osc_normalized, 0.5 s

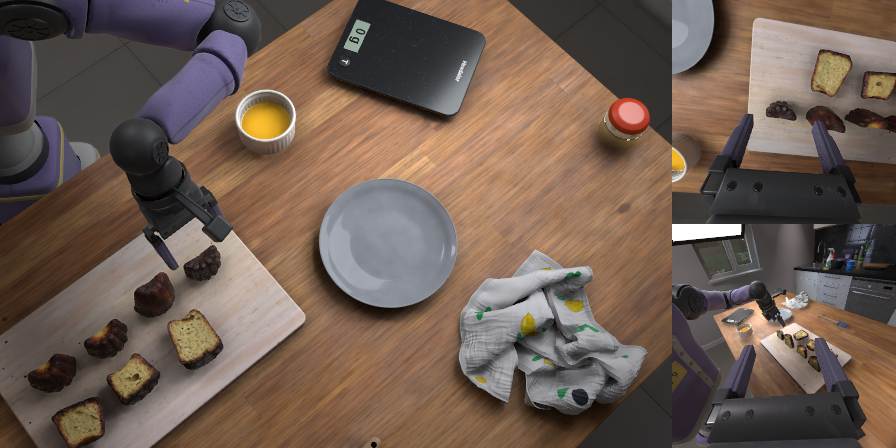R 319 -65 323, 3 100 -8, 100 -3 1, 68. L 285 320 125, 29 21 -93, 58 -82 0, 68. Camera 687 437 1097, -39 6 -92, 11 99 2

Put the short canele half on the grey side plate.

[0.000, 0.000, 0.000, 0.000, 0.000, 0.000, -1.00, -0.008, -0.016, -0.394, 0.002, -0.015, 0.000, -0.88]
